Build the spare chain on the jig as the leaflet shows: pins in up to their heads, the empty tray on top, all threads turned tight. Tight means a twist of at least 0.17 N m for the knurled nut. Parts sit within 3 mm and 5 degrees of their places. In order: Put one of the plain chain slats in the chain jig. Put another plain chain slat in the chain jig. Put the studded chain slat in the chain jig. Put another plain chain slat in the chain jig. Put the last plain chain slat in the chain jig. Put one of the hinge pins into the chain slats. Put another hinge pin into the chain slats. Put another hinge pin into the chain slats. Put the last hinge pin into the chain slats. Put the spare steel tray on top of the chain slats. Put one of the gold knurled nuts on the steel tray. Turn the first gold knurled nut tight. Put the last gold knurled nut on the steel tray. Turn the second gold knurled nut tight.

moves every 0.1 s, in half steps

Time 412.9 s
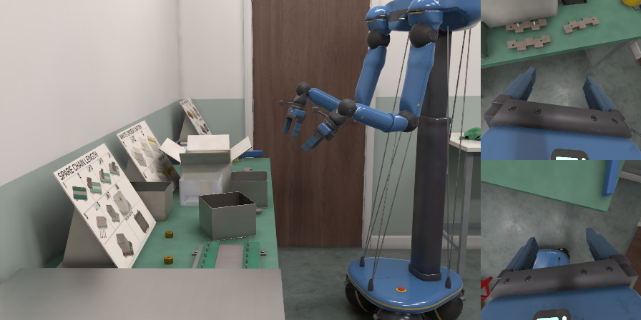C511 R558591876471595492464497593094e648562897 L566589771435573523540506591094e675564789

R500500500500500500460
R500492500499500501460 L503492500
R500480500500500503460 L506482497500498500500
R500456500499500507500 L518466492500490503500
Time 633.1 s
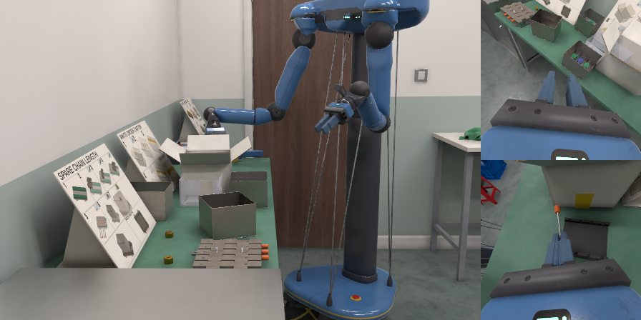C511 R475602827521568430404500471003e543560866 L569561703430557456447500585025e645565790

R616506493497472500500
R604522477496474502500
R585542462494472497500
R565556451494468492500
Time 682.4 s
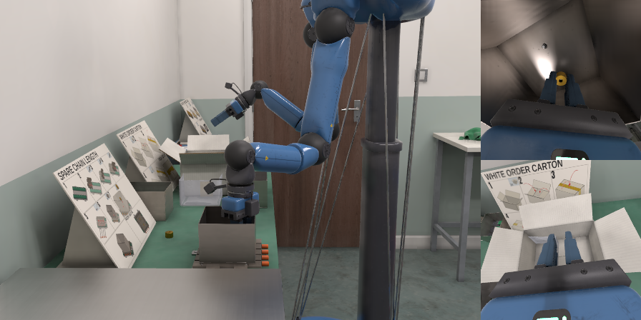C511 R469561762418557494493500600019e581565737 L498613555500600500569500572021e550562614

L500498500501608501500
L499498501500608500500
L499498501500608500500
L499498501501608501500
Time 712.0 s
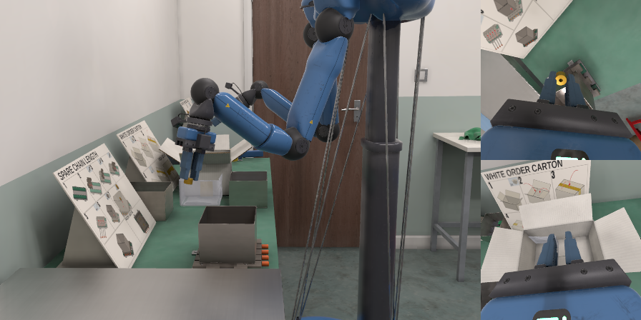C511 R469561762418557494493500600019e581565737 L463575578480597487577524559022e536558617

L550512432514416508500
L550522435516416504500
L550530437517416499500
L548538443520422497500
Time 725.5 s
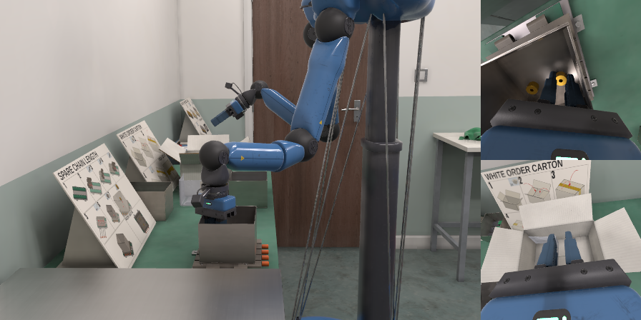C511 R469561762418557494493500600019e581565737 L482613555500600500419500558021e541558609

hold
hold
hold
L497498503
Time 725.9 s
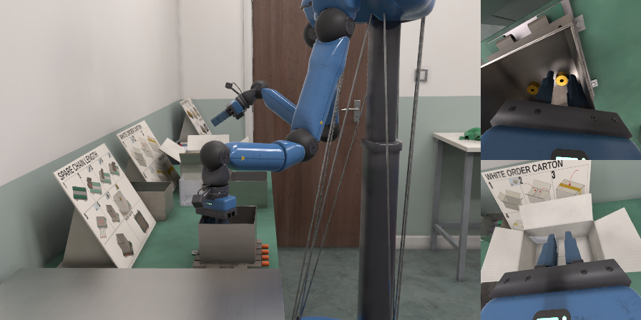C511 R469561762418557494493500600019e581565737 L482613555500600500419500558029e541558609

L497498503499490499500
L497498503499452499500
L496498502499412501500
L494498497499394501500
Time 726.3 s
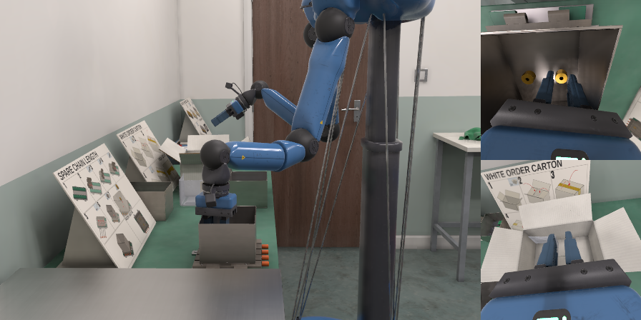C511 R469561763418557494493500600019e581565737 L482613556500600500404500527029e541558609

L496500496500390500500
L500502497501390499500
L497500497500390500500
L494500497500390500500
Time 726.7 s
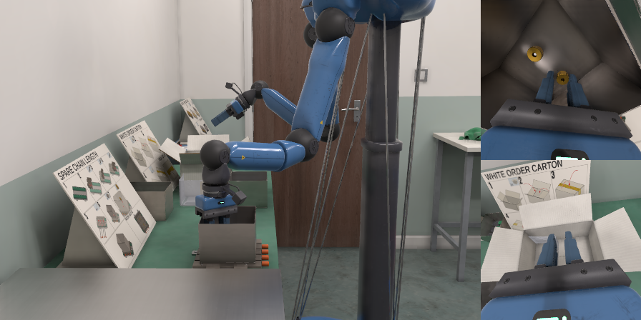C511 R469561763418557494493500600019e581565737 L482613556500600500421500438029e541558609

L496500496500390500500
L499500499500390500500
L501500501500390500500
L501500501500392500500
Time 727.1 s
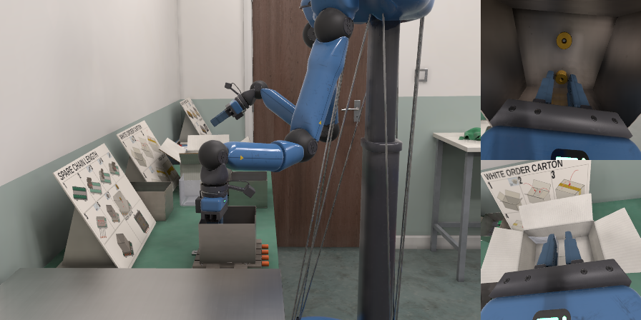C511 R468561762418557494493500600019e581565736 L481613555500600499494499400030e541558609

L503498500500392500500
L501498501501392501500
L500500500501392501500
L500502500500392500500
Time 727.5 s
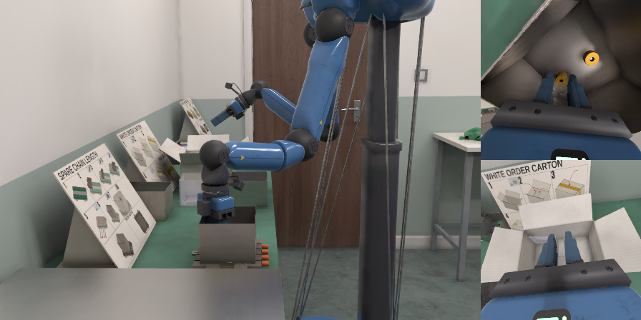C511 R469561762418557494493500600019e581565737 L482613556500600500570500429029e541558609

L499500499500392500500
L497498497500392500500
L496498496500392500500
L496500499500392500500
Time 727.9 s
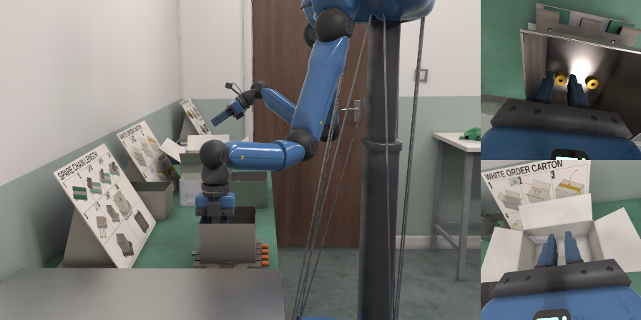C511 R469561762418557494493500600019e581565737 L482613555500600500600500494030e541558609

L499500501500392500500
L499498499499392501500
L496498496500392500500
L494500497500392500500
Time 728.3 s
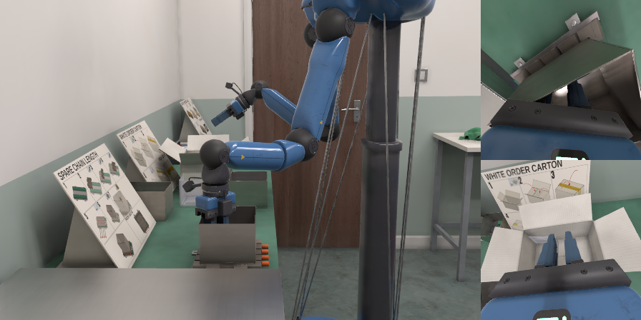C511 R469561763418557494493500600019e581565737 L482613556500600500564500577030e541558609

L499502499500392500500
L500500500501392501500
L501498501501392501500
L501498501500392500500
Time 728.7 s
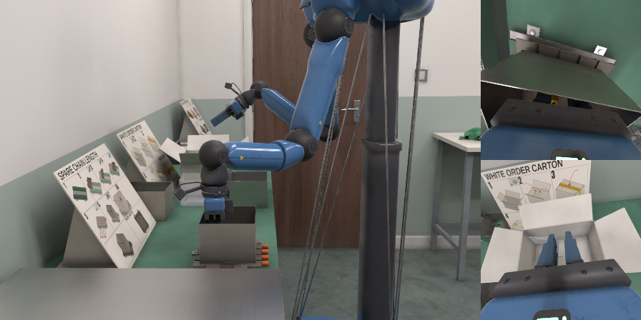C511 R469561762418557494493500600019e581565736 L481613555500600500486500599030e541558609

L501500501500400500471
L500500500500438500500
hold
hold
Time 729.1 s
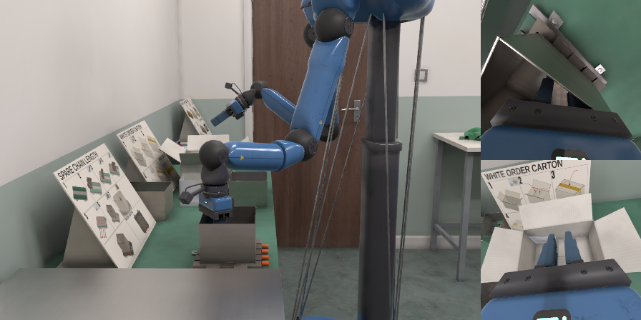C511 R469561762418557494493500600019e581565737 L482613555500600500451500587026e541558609

L500500500500500500500
hold
L501500501500508500500
L501500501500546500500
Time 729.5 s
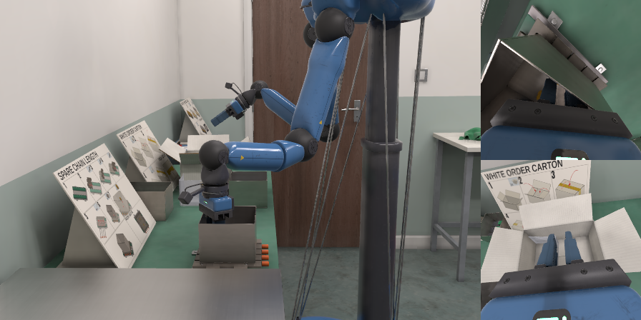C511 R469561762418557494493500600019e581565737 L482613555500600500457500590021e541558609

L501500501500588500500
L500500500500604500500
L500498500500606500500
L500498500500608500500
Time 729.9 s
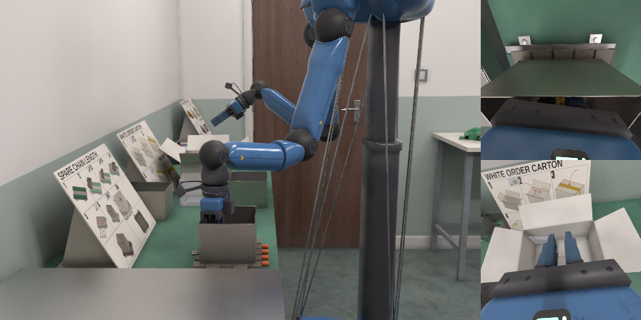C511 R469561762418557494493500600019e581565737 L482613555500600500534500594021e541558609

L500498500500608500500
L500498500500608500500
L500498500500608500500
L500498500500608500500
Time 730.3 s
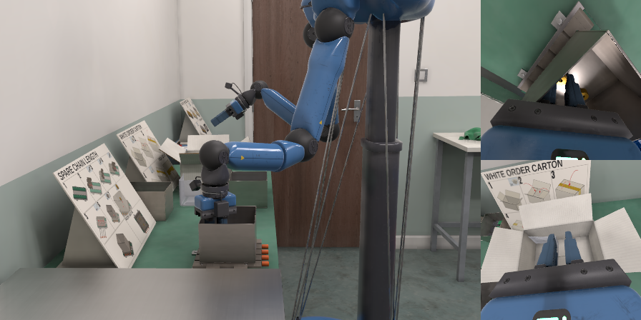C511 R469561762418557494493500600019e581565737 L482613556500600500589500547021e541558609

L500498500500608500500
L500498500500608500500
L499498499500608500500
L499498499500608500500
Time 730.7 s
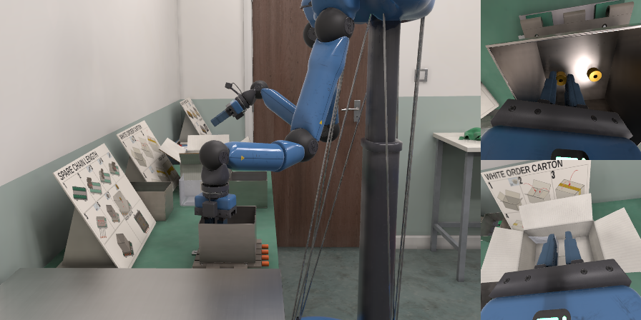C511 R469561762418557494493500600019e581565737 L482613556500600500590500456021e541558609

L499498499500608500500
L499498499499608501500
L499498499499608501500
L497498500500608500500
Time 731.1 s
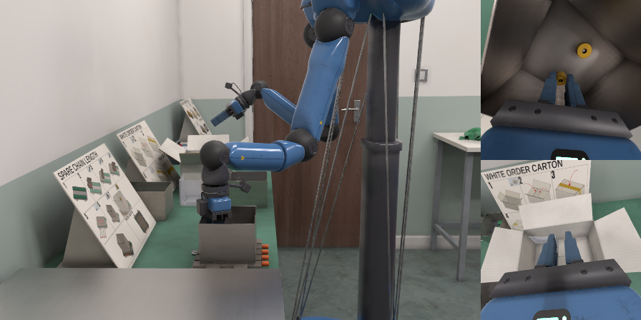C511 R469561762418557494493500600019e581565737 L482613555500600500537500407021e541558609

L497498500500608500500
L497498500499608501500
L497498500499608501500
L499498501500608500500
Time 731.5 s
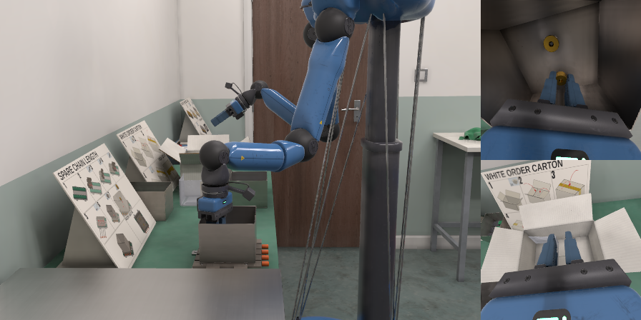C511 R469561762418557494493500600019e581565737 L482613555500600500447500415021e541558609

L499498501500608500500
L499498501500608500500
L499498501500608500500
L499498501500608500500
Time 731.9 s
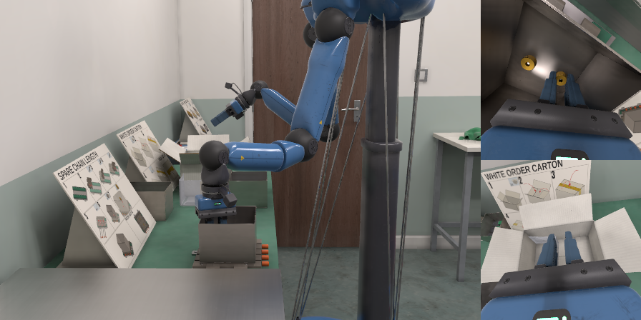C511 R469561762418557494493500600019e581565737 L482613555500600500402500482021e541558609

L499498501500608500500
L499498501500608500500
L499498501500600500500
L499498501500562500500
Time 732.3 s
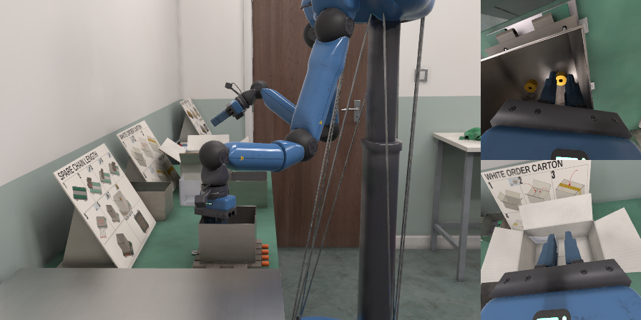C511 R469561762418557494493500600019e581565737 L482613555500600500416500554021e541558609

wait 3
L500498503500500500510
L500498503500500500509
hold
hold
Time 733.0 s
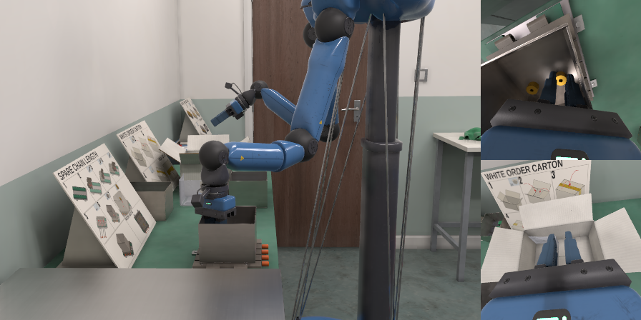C511 R469561762418557494493500600019e581565737 L482613555500600500419500558024e541558609

hold
hold
L496498502500492500500
L496500502500476500500
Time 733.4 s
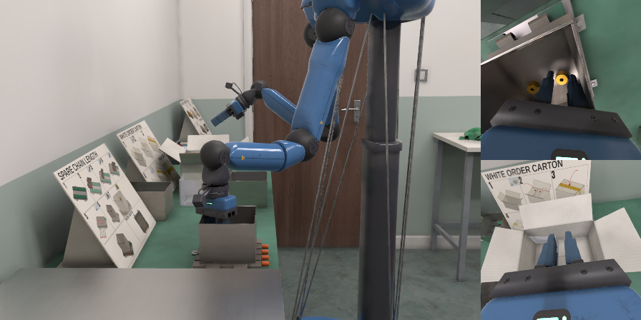C511 R469561762418557494493500600019e581565737 L482613555500600500417500556029e541558609

L497500500500450500500
L497500497500418500500
L496500496500400500500
L497500497500394500500
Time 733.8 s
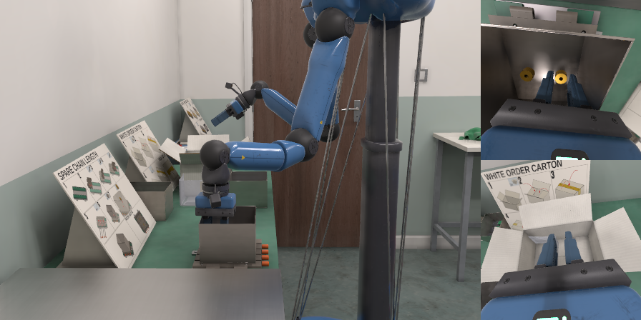C511 R469561763418557494493500600019e581565737 L482613556499600500400499504030e541558609

L500500500500394500500
L497498497500394500500
L494498497500392500500
L496498496500392500500
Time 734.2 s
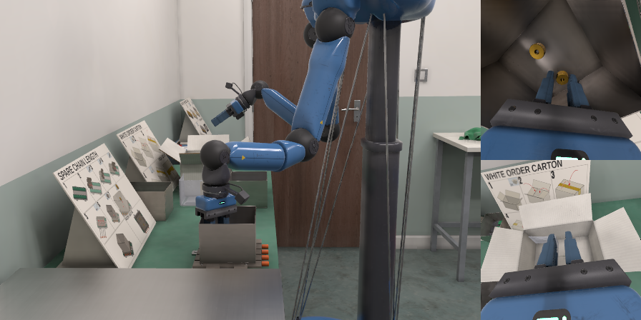C511 R469561763418557494493500600019e581565737 L482613556499600500429499430030e541558609

L499502499501394499500
L500502500501394499500
L501498501500394500500
L503498500500396500500
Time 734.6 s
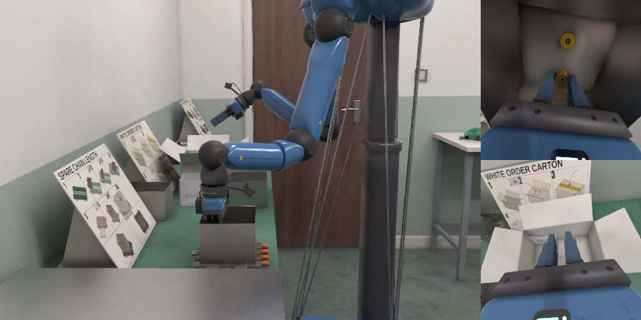C511 R469561762418557494493500600019e581565736 L481613555500600500503500400030e541558609

L501500501500396500500
L500500500500394500500
L500500500500394500500
L500500500500396500500
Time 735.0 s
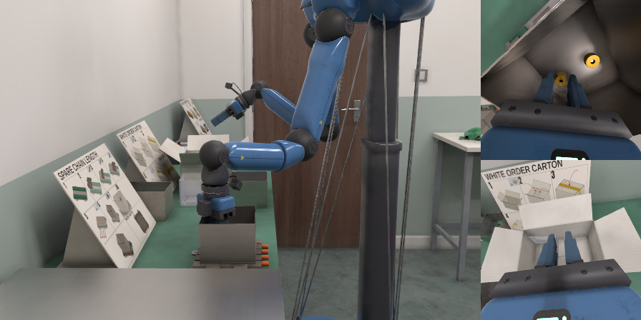C511 R469561762418557494493500600019e581565737 L482613556500600500575500434029e541558609

L497498497499396501500
L496500496500394500500
L496500499501394499500
L500500500500394500500
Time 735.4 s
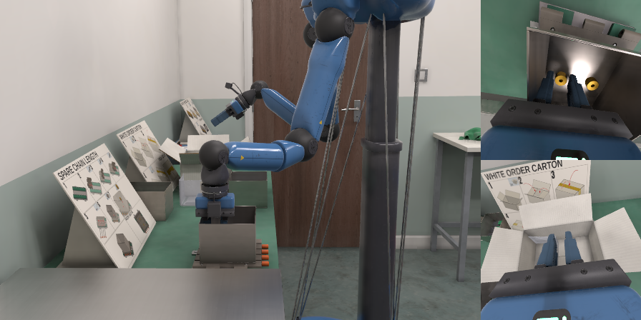C511 R469561762418557494493500600019e581565737 L482613556501600500600499509029e541558609

L499498499499394501500
L496498496500394500500
L494500497500394500500
L496502499500394500500
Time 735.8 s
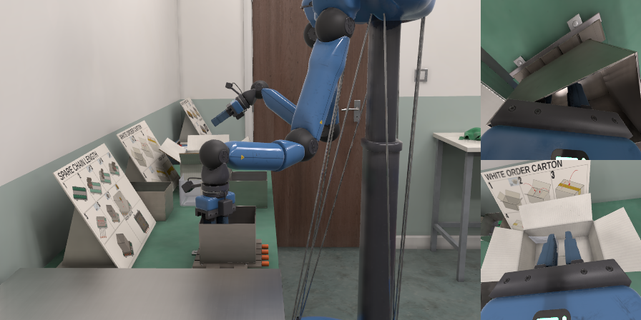C511 R469561763418557494493500600019e581565737 L482613556500600499562500578030e541558609

L500502500500394500500
L503498500500394500500
L503498500500396500500
L501498501499396501500
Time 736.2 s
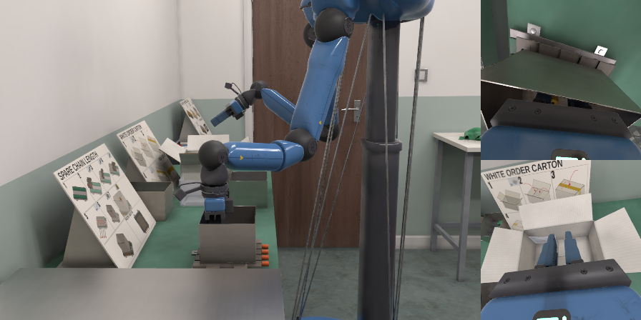C511 R469561762418557494493500600019e581565736 L482613555500600500485500599030e541558609

L500500500499418501471
L500500500500462500500
L500500500
hold
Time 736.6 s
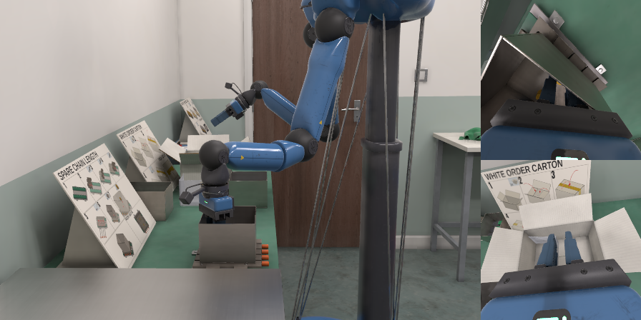C511 R469561762418557494493500600019e581565737 L482613555500600500450501587021e541558609

hold
hold
L499500501500526500500
L499500501500570500500
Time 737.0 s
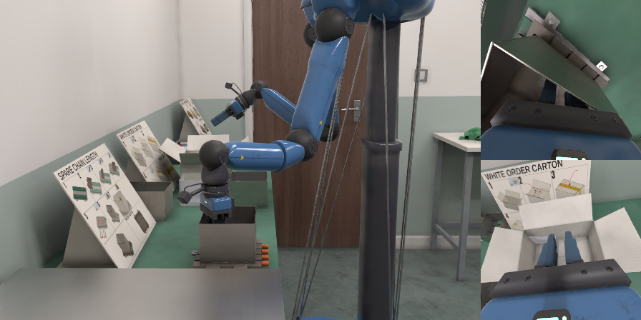C511 R469561762418557494493500600019e581565737 L482613555500600499465501594021e541558609

L499500501500598500500
L499500501500606500500
L499500501500608500500
L499500501500608500500
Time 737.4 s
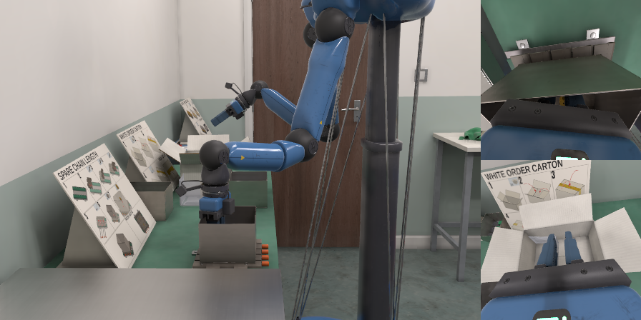C511 R469561762418557494493500600019e581565737 L482613555500600499544501590021e541558609

L499500501501608499500
L499500501501608499500
L499500501500608500500
L499500501500610500500
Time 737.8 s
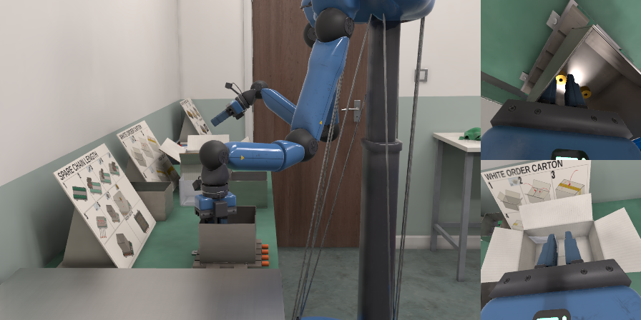C511 R469561762418557494493500600019e581565737 L482613555500600499596500528021e541558609

L499500501500608500500
L499500501501608499500
L499500501501608499500
L499500501500608500500
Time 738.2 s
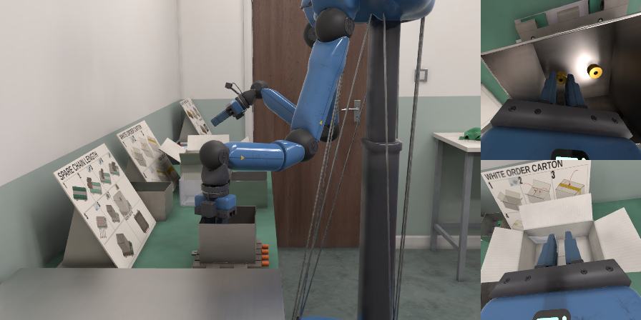C511 R469561762418557494493500600019e581565737 L482613555500600500585500447021e541558609

L499500501500610500500
L499500501500608500500
L499500501500608500500
L499498501500608500500
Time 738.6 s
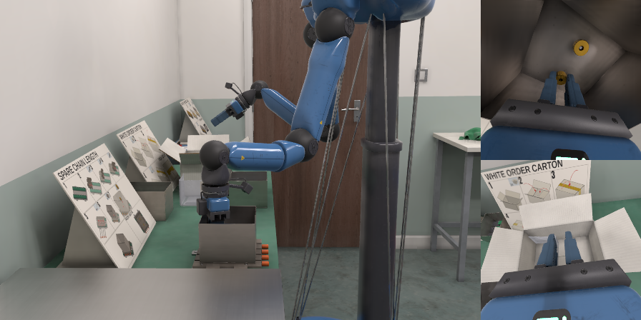C511 R469561762418557494493500600019e581565737 L482613555500600500518500402021e541558609

L499498501500608500500
L499498501499608499500
L499498501499610499500
L499498501500610500500
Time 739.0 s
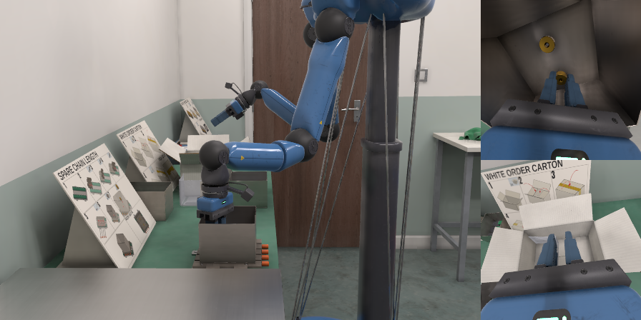C511 R469561762418557494493500600019e581565737 L482613555500600500439500421021e541558609

L499498501500608500500
L499498501500608500500
L499498501500608500500
L499498501500608500500
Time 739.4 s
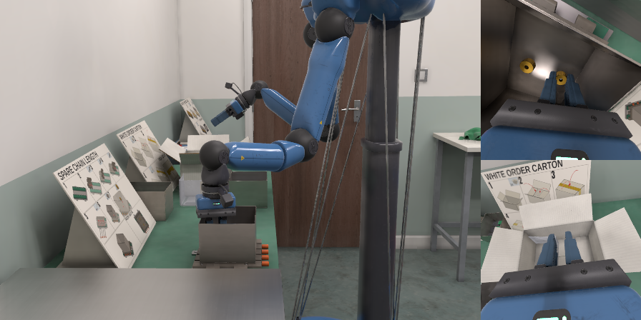C511 R469561762418557494493500600019e581565737 L482613555500600500400500492021e541558609

L499498501500608500500
L500498500500608500500
L500498500500584500500
L499498501500540500500
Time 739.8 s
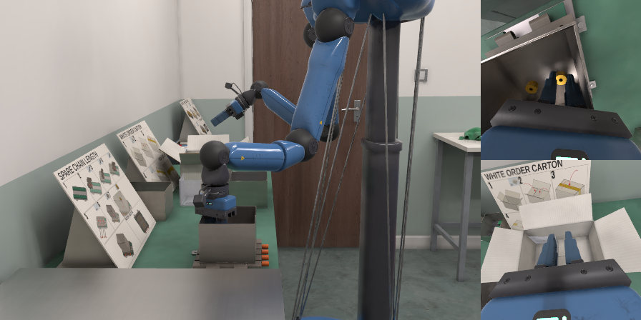C511 R469561762418557494493500600019e581565737 L482613555500600500418500557021e541558609

hold
hold
L499498501500500500510
L499498501500500500509
hold
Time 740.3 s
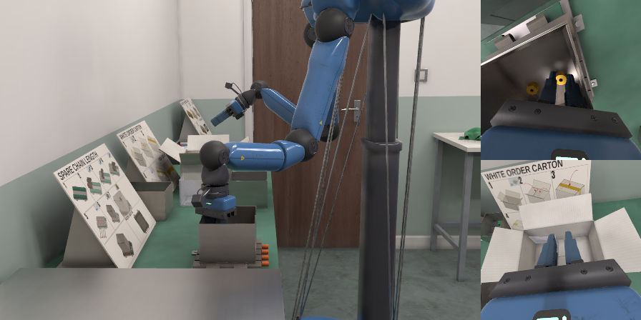C511 R469561762418557494493500600019e581565737 L482613555500600500419500558022e541558609

hold
hold
hold
L497498500499492499500
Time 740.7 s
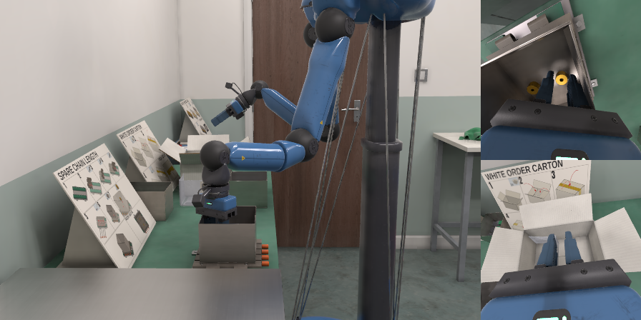C511 R469561762418557494493500600019e581565737 L482613555500600500418500557029e541558609

L497498500499454499500
L497498500500414500500
L494500497500398500500
L496500496500394500500
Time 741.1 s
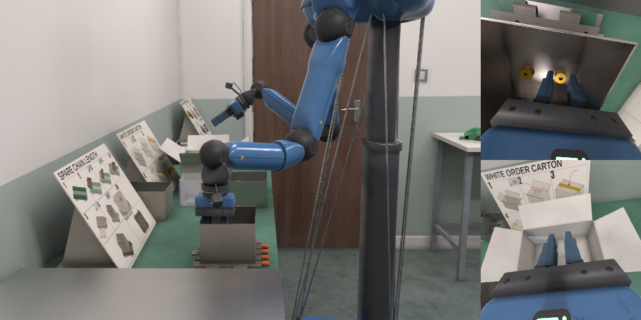C511 R469561763418557494493500600019e581565737 L482613556500600500400500498029e541558609

L499500499500394500500
L497498497500394500500
L496498496500394500500
L496500496500394500500
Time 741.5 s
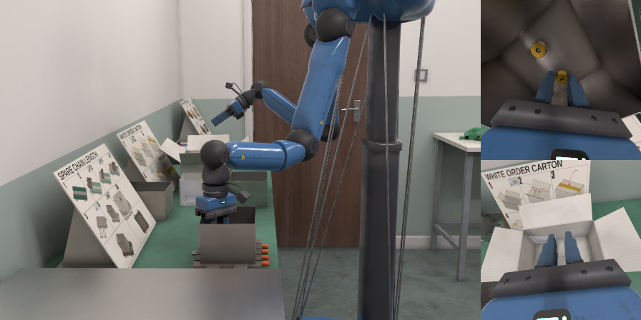C511 R469561763418557494493500600019e581565737 L482613556500600500433499426030e541558609

L497500497500394500500
L500500500500394500500
L501500501500394500500
L503500503500396500500
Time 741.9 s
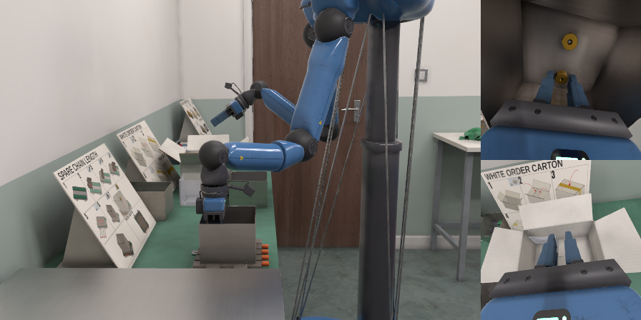C511 R469561762418557494493500600019e581565736 L482613555500600499508499400030e541558609

L501498501500396500500
L500500500500394500500
L499500499501396501500
L499500499501396501500
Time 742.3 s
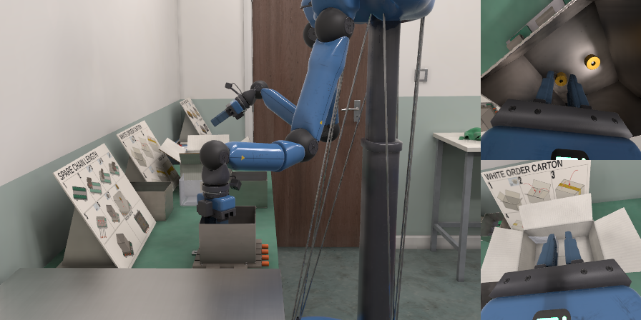C511 R469561762418557494493500600019e581565737 L482613556500600500577500437029e541558609

L497500497500394500500
L496498496500402500471
L496500496500440500500
L499500499500480500500
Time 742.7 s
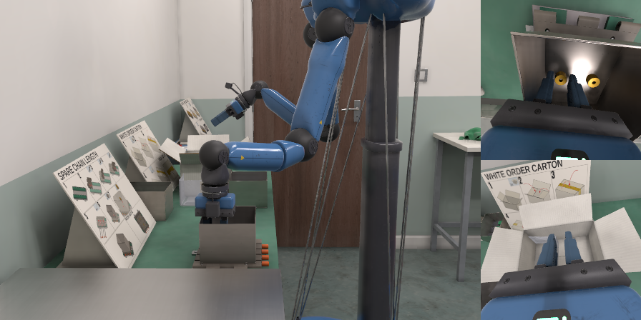C511 R469561762418557494493500600019e581565737 L482613555500600500599500489029e541558609

hold
hold
hold
L499500501500508500500
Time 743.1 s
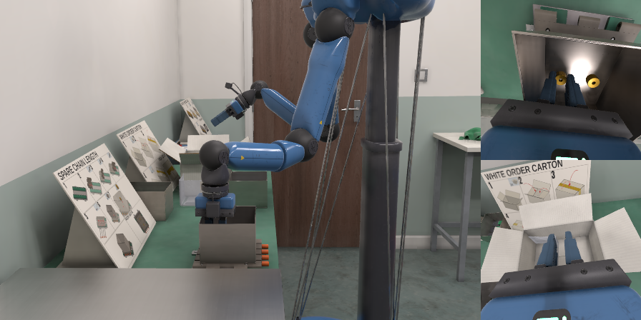C511 R469561762418557494493500600019e581565736 L482613555500600500599500488022e541558609

L499500501500544500500
L499500501500584500500
L499500501500602500500
L499500501500606500500
